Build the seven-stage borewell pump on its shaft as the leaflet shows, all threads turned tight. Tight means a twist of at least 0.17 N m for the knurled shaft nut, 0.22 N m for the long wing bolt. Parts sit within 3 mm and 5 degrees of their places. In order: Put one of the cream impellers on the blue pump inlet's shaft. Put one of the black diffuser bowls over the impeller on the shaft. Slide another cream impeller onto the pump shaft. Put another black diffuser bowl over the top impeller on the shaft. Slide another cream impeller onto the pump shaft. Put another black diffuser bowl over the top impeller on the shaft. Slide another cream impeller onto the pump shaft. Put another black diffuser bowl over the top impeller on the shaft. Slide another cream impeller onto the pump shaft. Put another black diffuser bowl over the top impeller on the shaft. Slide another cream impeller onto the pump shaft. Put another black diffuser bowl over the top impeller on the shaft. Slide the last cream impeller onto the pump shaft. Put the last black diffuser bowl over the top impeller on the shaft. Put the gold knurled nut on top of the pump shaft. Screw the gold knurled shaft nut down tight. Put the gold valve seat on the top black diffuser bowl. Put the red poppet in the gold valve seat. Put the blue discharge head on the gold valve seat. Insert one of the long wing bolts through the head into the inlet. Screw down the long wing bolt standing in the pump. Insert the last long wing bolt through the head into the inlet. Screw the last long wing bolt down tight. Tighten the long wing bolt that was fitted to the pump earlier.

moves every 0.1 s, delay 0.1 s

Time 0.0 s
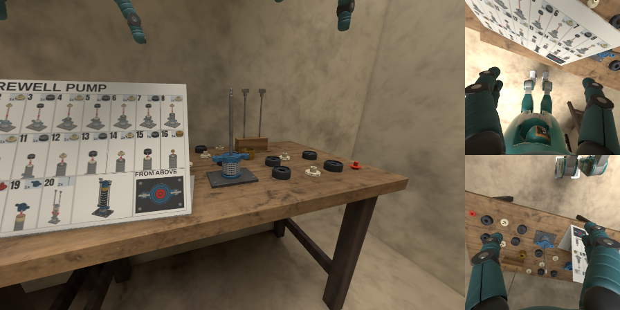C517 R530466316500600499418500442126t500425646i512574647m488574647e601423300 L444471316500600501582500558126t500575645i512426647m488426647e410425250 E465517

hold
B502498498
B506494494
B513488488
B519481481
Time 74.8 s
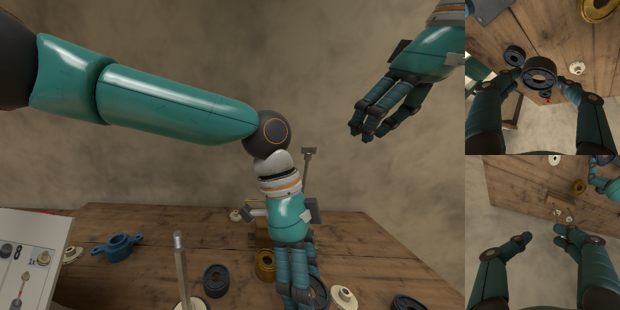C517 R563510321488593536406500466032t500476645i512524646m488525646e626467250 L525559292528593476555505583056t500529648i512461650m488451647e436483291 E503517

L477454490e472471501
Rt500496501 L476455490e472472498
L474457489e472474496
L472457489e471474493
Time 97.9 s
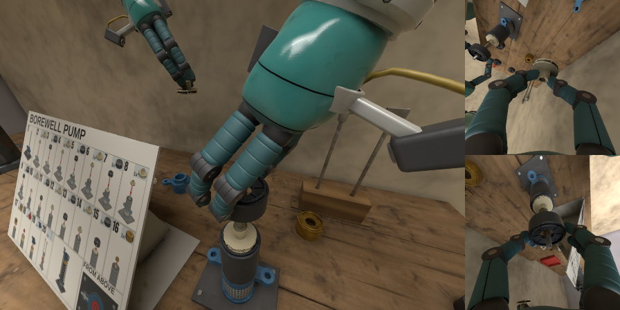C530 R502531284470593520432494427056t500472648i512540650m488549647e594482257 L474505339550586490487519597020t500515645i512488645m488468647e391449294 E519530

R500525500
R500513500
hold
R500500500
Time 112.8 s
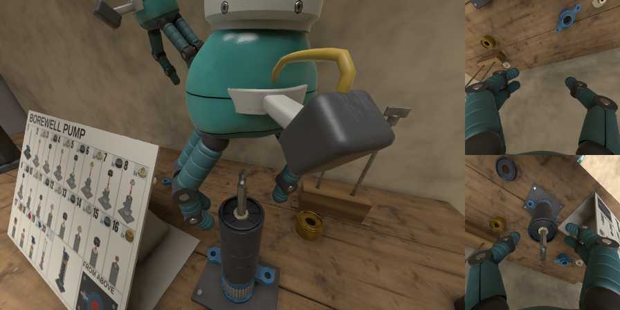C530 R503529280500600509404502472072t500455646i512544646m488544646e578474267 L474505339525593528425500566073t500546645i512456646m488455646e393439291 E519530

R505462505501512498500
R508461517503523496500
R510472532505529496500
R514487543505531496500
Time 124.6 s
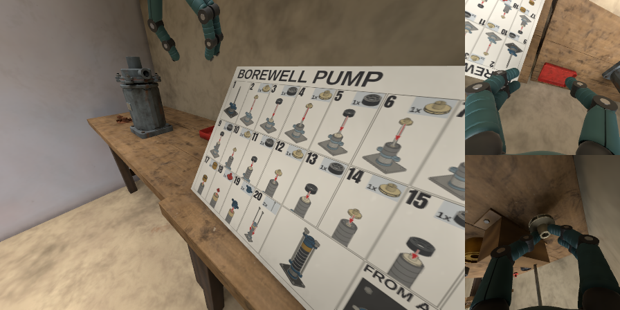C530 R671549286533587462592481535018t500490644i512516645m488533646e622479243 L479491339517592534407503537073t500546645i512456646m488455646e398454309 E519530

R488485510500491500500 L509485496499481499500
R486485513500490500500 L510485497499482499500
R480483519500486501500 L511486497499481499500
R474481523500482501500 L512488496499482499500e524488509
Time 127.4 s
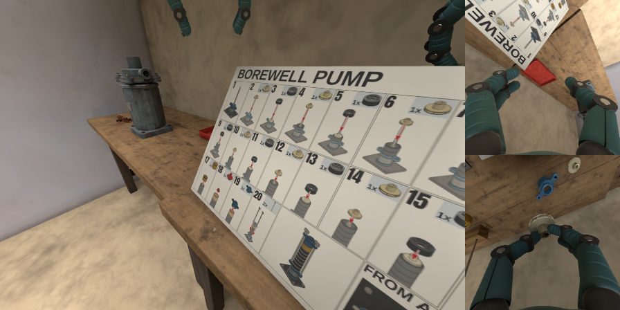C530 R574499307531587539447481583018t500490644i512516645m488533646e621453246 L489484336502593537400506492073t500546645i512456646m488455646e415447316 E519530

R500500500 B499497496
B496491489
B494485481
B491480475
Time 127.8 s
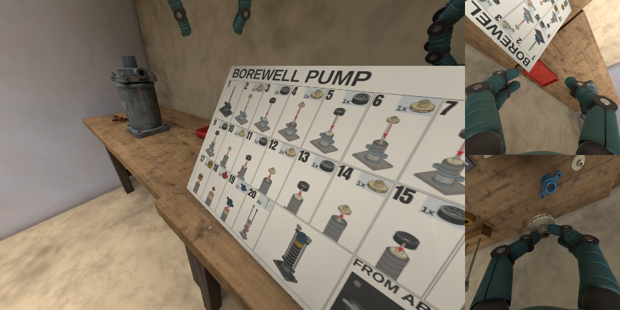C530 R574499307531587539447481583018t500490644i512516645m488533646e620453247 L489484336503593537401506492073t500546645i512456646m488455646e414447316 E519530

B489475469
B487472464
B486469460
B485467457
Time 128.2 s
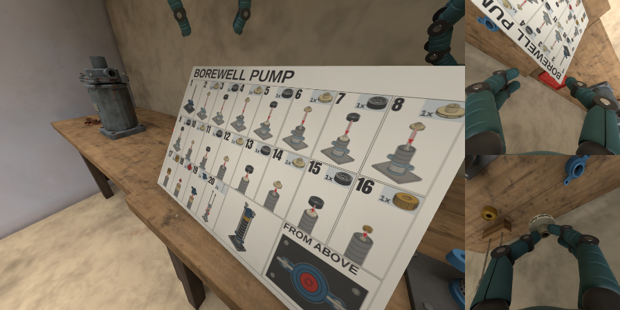C530 R574499307531587539447481583018t500490644i512516645m488533646e619453249 L489484336502593537400506492073t500546645i512456646m488455646e412447316 E519530

B484466456
B484466456
B484468458
B486470461
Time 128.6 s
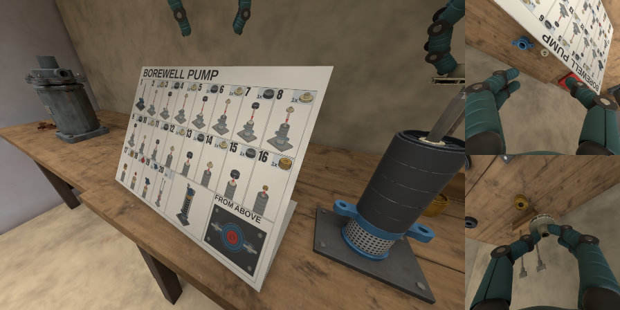C530 R574499307531587539447481583018t500490644i512516645m488533646e619453250 L489484336502593537400506492073t500546645i512456646m488455646e412447316 E519530

B487473464
B489477469
B492481476
B495486483
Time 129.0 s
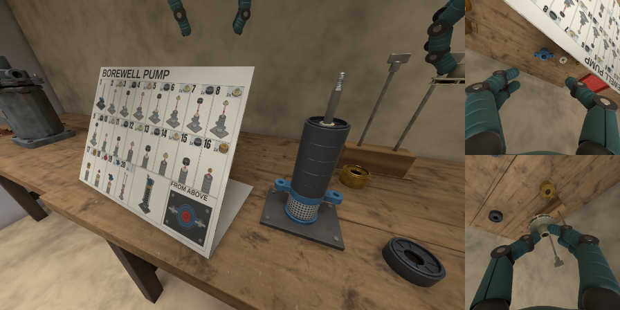C530 R574499307530587539447481583018t500490644i512516645m488533646e620453248 L489483336502593537400505492073t500546645i512456646m488455646e413447316 E519530

B497492490
hold
hold
hold
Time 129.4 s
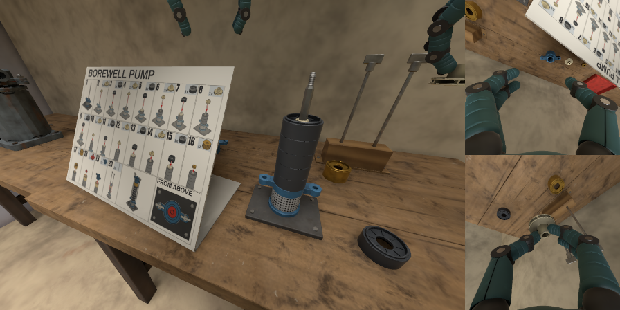C530 R574499307531587539447481583018t500490644i512516645m488533646e621453246 L489484336502593537400506492073t500546645i512456646m488455646e416447316 E519530

hold
hold
hold
hold
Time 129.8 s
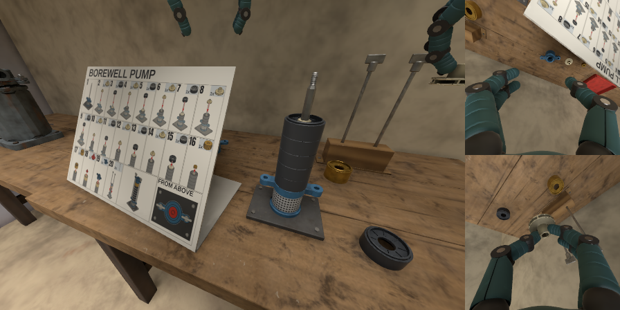C530 R574499307531587539447481583018t500490644i512516645m488533646e621453246 L489484336502593537400506492073t500546645i512456646m488455646e415447316 E519530

R487496501 L498500508500508500500
R473491502 L496500515501516501500
R461487503e476481528 L494500518501519501500
R453484503e467465530 L494499519501519501500
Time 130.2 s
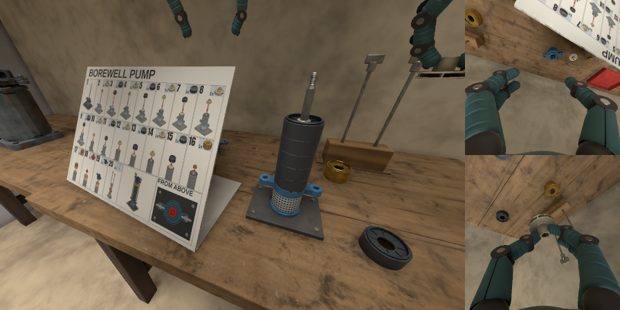C530 R566496307531587539447481583018t500490644i512516645m488533646e618453251 L488484340507593537400505508073t500546645i512456646m488455646e413448315 E519530

R449483503e461461529 L494499518501518501500
R448484503e458463526 L495500517501519501500
R448484504500499501500e456470524 L495500518501519501500
R451486503e457482521 L495500519501519501500
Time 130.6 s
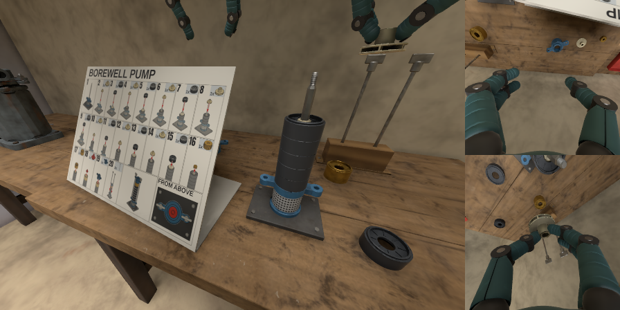C530 R544489308531586539447481583018t500490644i512516645m488533646e601437264 L486484348516593534407503536073t500546645i512456646m488455646e407449313 E519530

R462494502e467491516 L496499519501519501500
R475504502 L496500518501518502500
R488503502 L496498519501515501500
L496500518501511501500
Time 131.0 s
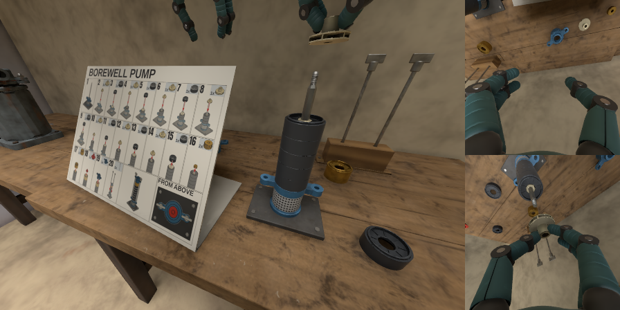C530 R529487309531586540447481583018t500490644i512516645m488533646e585432272 L484483358524593529421501562073t500546645i512456646m488455646e405451312 E519530

R500500500 L497500511
L499500503500502500500
hold
hold
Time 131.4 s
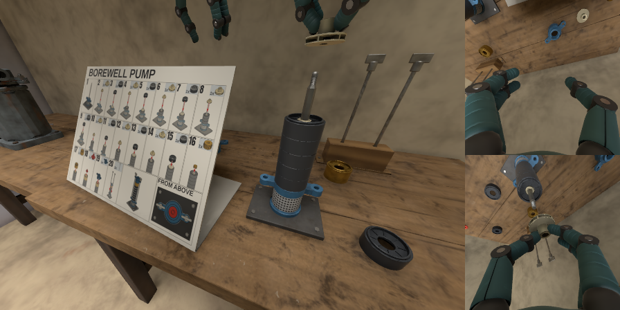C530 R529487309531587540447481583018t500490644i512516645m488533646e585432272 L483483360525593528425500566073t500546645i512456646m488455646e405451312 E519530

E497500
E481494
E452485
E422475
E405470
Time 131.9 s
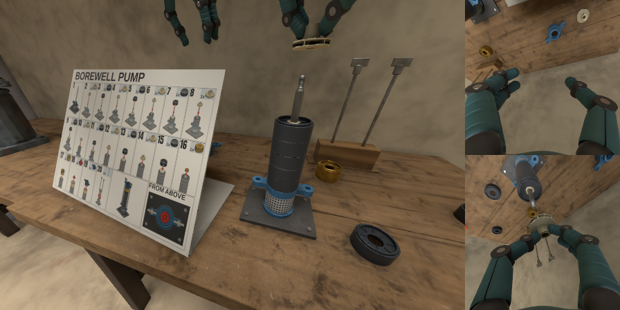C528 R519488312526587543438481576018t500490644i512516645m488533646e579433281 L467484357521593530418500557073t500546645i512456646m488455646e396452300 E513528

E409471
E433479
hold
hold
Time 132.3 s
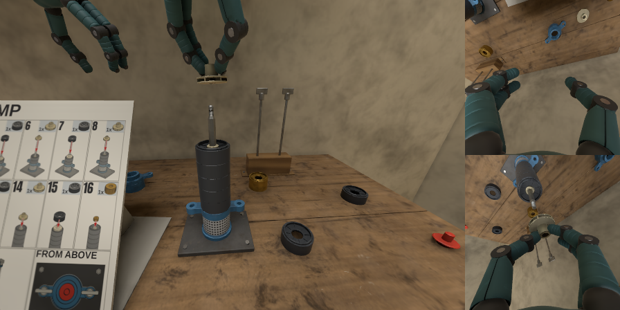C521 R488491313509587549415481549018t500490644i512516645m488533646e555436305 L424487337509593536403500524073t500546645i512456646m488455646e376455258 E492521

hold
hold
hold
hold
R500501498500501500500
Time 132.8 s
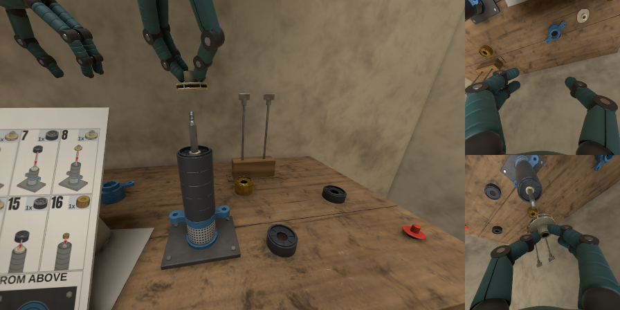C521 R485491313507587550413481546018t500490644i512516645m488533646e552436307 L420487335508593536402500521073t500546645i512456646m488455646e375455254 E490520

R499504493501507501500e493493497
R499508489502514502500e486488494
R499512491502516502500e484492495
R499516495501514502500e486497497
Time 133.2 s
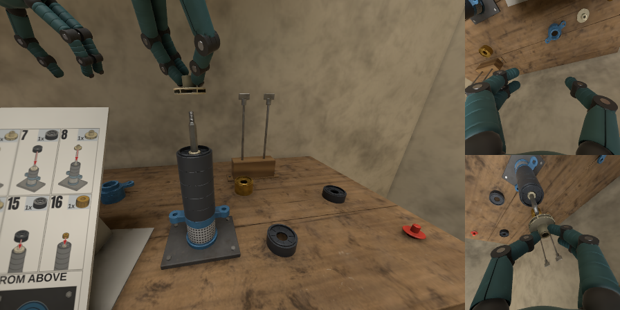C521 R485494309514586550423478559018t500490644i512516645m488533646e547433305 L420487335508593536402500521073t500546645i512456646m488455646e375455255 E490520

R500514499500508501500e492496497
R500514500e496499499
R500512500e497504501
R499510499e498503501
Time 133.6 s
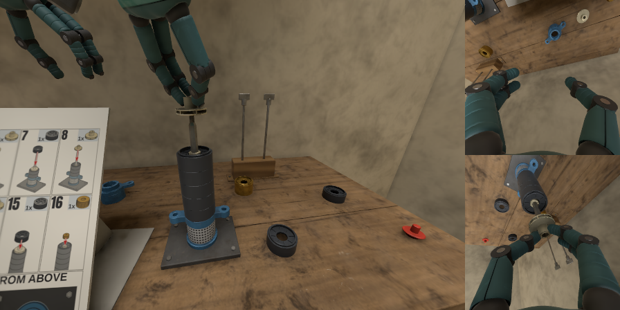C521 R485500309516586549428477565018t500490644i512516645m488533646e544433305 L420487334508593536402500521073t500546645i512456646m488455646e375455254 E490520

R500513499
R500512500
R500512500
R500513500
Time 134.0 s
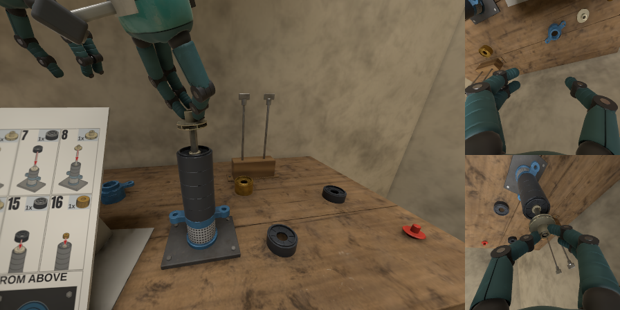C521 R485506309516586549427477565017t500490644i512515645m488533646e543435305 L420487335508593536402500521073t500546645i512456646m488455646e375455255 E490520

R500517500
R500520500500500500500
R499516499
R499511499
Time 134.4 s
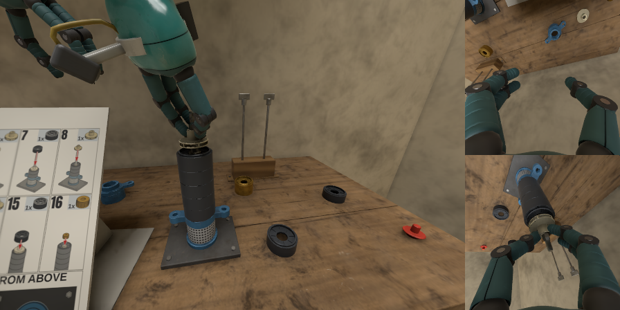C521 R485512309517586549427477565018t500490644i512516645m488533646e542439306 L420487335508593536402500521073t500546645i512456646m488455646e375455254 E490520

R500509500
R500508500500499500500
R500503500500494500500
R500502500500488500500t500507497
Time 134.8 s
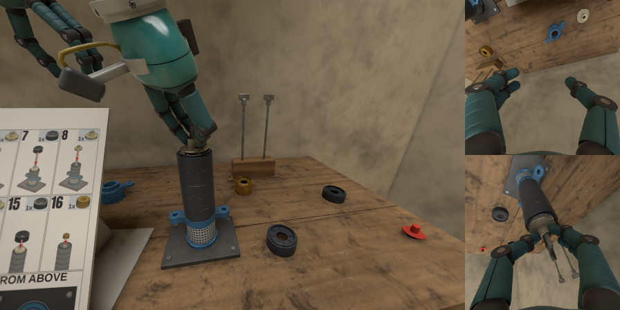C521 R485515309515585550425476562017t500490644i512516645m488533646e542441307 L420487334508593536402500521073t500546645i512456646m488455646e375455255 E490520

R500501501500486500500
R500501501500486500500
R500501500500491500500
hold
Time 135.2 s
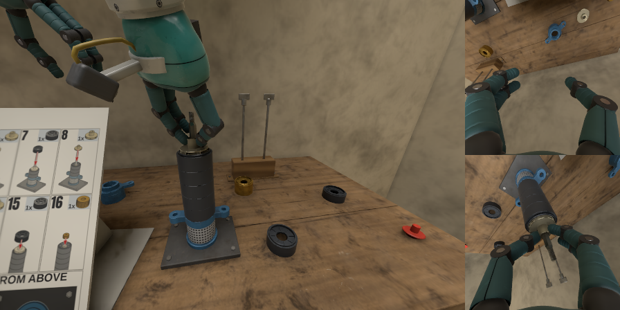C521 R485515309506585552416476548018t500490644i512516645m488533646e546440308 L420487335508593536402500521073t500546645i512456646m488455646e375455255 E490520

hold
Rt500504499i500493498
R499500500t500501500i500499500
Rt500498500i500501500m500502500
R499499501t500497500i500502500m500503500
Rt500496500i500503500m500505500
Rt500487500i500509500m500508500
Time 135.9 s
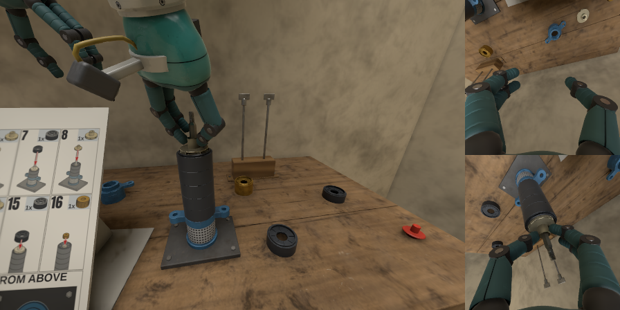C521 R485514309505585552415477547024t500486644i512519646m488535646e547440308 L420487335508593536402500521073t500546645i512456646m488455646e375455255 E490520

R500500500t500472500i500517500m500515500
R501499500t500461499i500523501m500520500
R501492499t500464499m500514500e502492498
R500482500t500488500i500511500m500505500e504487497
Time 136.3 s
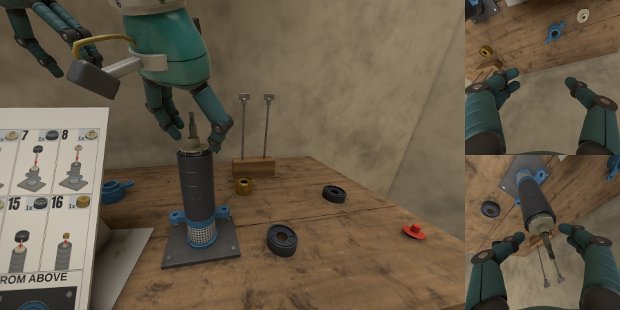C521 R485513309505585552415477547079t500451644i512540647m488554647e547439307 L420487335508593536402500521073t500546645i512456646m488455646e375455254 E490520

R500474501t500503502m500498500e506485495
R502471505499498500500m500495500e512484495
R506476516498492498500t500505501m500493500e522488497
R511485527496487497500m500493500
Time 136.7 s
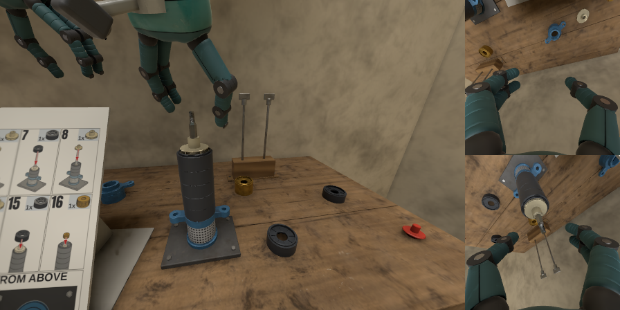C521 R486502312504586551412478543077t500453646i512544646m488550647e553432306 L420487335508593536402500521073t500546645i512456646m488455646e375455255 E490520

R515497534495484496500m500494500
R516507539495482496500
R517514540495481496500
R518518536496481496500
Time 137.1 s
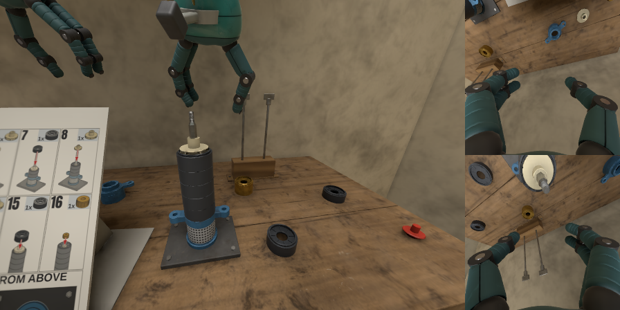C521 R493504328497590543403487520073t500454646i512544646m488545647e569437307 L420487335508593536402500521073t500546645i512456646m488455646e375455255 E490520

R521524527496482496500e526515500
R524529517495482496500e526513498
R525531503495481495500
R525531490496481495500
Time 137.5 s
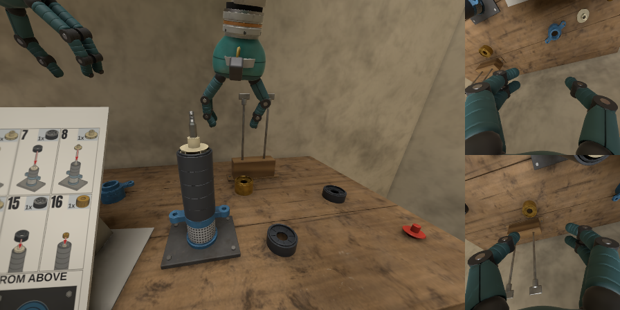C521 R502516335492594534400494493073t500454646i512544646m488545647e580444306 L420487334508593536402500521073t500546645i512456646m488455646e375455254 E490520

R524531481495482496500
R522529477495482496500
R520528474495482496500
R518527472495482495500
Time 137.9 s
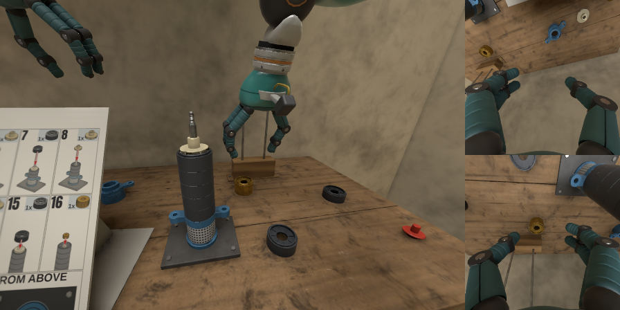C521 R512529325489596524406498466073t500454646i512544646m488545647e590450304 L420487335508593536402500521073t500546645i512456646m488455646e375455254 E490520

R518526472495482495500
R518527472494482496500
R518529472494482496500e508508497
R516530474495482496500
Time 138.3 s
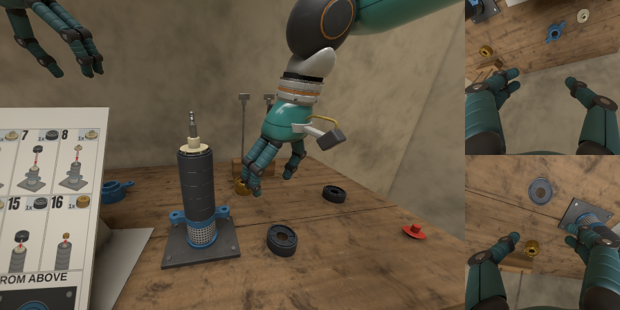C521 R520539314490598514417500444073t500454646i512544646m488545647e595453303 L420487335508593536402500521073t500546645i512456646m488455646e375455255 E490520

R511528483496486497500
R507525490497491497500
R503516496
R501505499500499500500
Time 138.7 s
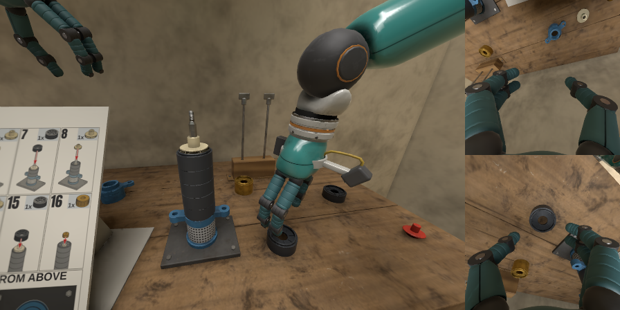C521 R524551307493599507429500429073t500454646i512544646m488545647e595459303 L420486335508593536402500521073t500546645i512456646m488455646e375455255 E490520

R500500500
R500500500500500500500 L500500500
R499502500
R500512500
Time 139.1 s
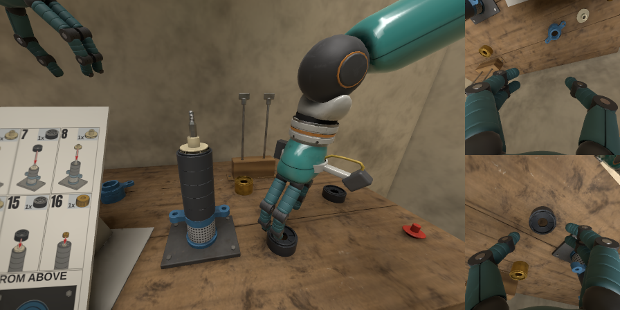C521 R524551307492599508429500429073t500454646i512544646m488545647e596459303 L420486335508593536402500521073t500546645i512456646m488455646e375455255 E490520

R501523500
R501526500
R500523500
R500514500
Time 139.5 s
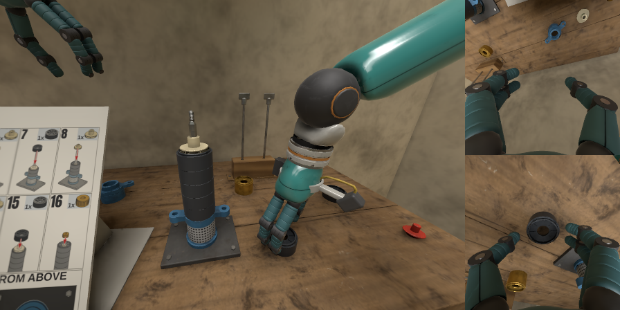C521 R524562307492599507429500429073t500454646i512544646m488545647e594466305 L420486335508593536402500521073t500546645i512456646m488455646e375455255 E490520

hold
hold
hold
R500501500t500503500i500495500m500495500
hold
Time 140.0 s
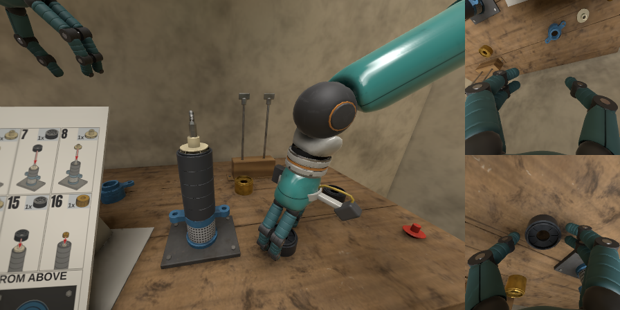C521 R524563307492599508429500429073t500454646i512544646m488544647e594466305 L420486335508593536402500521073t500546645i512456646m488455646e375455255 E490520

R500502500t500504500i500495500m500495500
Rt500505500i500495500m500495500
R500501500t500505500i500495500m500495500
R500501500t500505500i500495500m500495500
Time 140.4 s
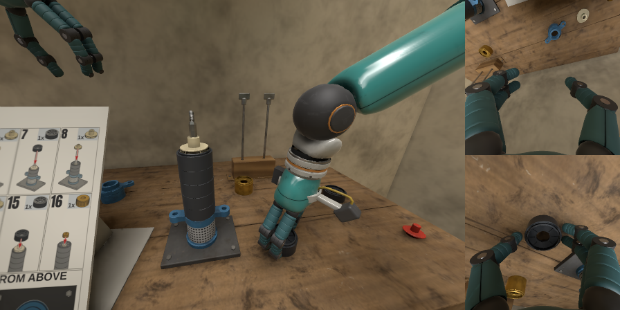C521 R524563307492599508429500429060t500460646i512537646m488538647e593467305 L420486335508593536402500521073t500546645i512456646m488455646e375455255 E490520

R500502500t500505500i500495500m500495500
Rt500505500i500495500m500495500
Rt500501500i500499500m500495500
R500497500t500503500i500498500m500498500
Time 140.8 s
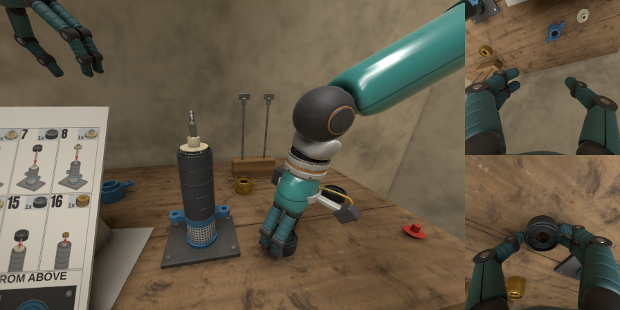C521 R524564307492599508429500429053t500463646i512534647m488534647e593467305 L420486335508593536402500521073t500546645i512456646m488455646e375455255 E490520

R500486500t500510498i500494499m500494499
R499473500t500516497i500489498m500490498
R494460501t500516496i500488498m500488497e500471498
R489451502t500516496i500487497m500487497e498468498
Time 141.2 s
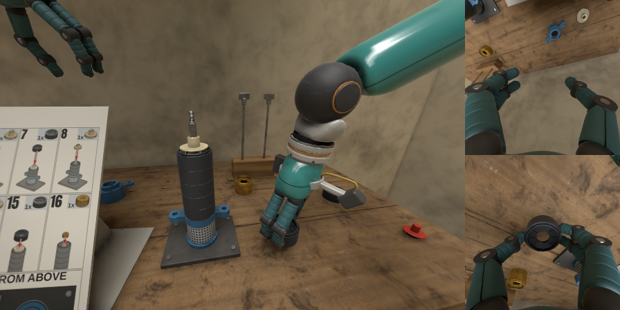C521 R523553307492599508429500429051t500465645i512533646m488533647e594460304 L420487335508593536402500521073t500546645i512456646m488455646e375455255 E490520

R485447502m500487497e496470498
R484449501e492473499
R482449502i500487498e491474499
R481448502e491472498
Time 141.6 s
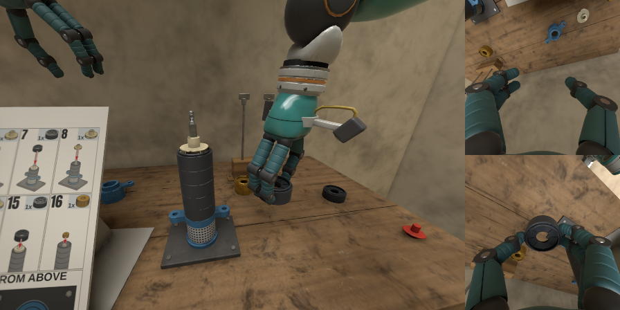C521 R517533308493599508429500429051t500465645i512533646m488533647e593450303 L420487335508593536402500521073t500546645i512456646m488455646e375455255 E490520

R480448503
R480450503499500500500
R477451503
R475452503e479477499
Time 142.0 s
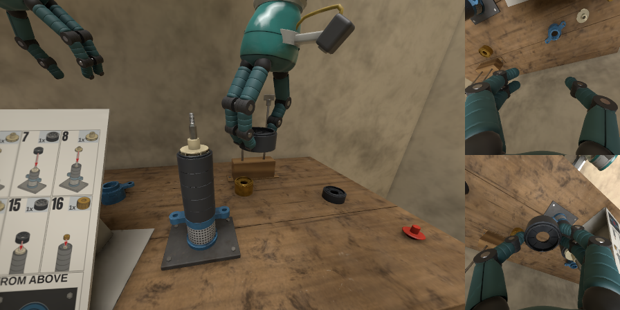C521 R508511309493599507429500429051t500465645i512533647m488533647e588440302 L420487334508593536402500521073t500546645i512456646m488455646e375455254 E490520

R470455504e473478500
R465460505e469483502
R458470506e460488504
R455482507e455492504
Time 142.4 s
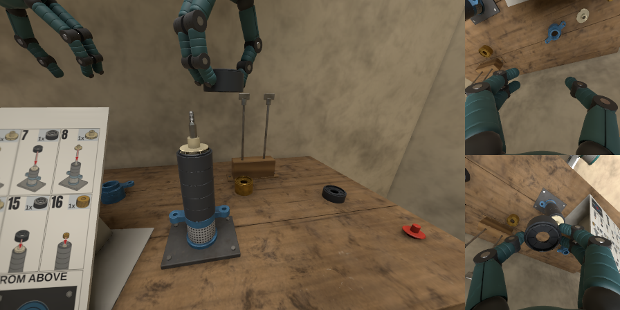C521 R492490311493599507429500429051t500465645i512533647m488533647e571429303 L420487335508593536402500521073t500546645i512456646m488455646e375455255 E490520

R462497506e463499504
R474506504e474502503
R488507502
hold
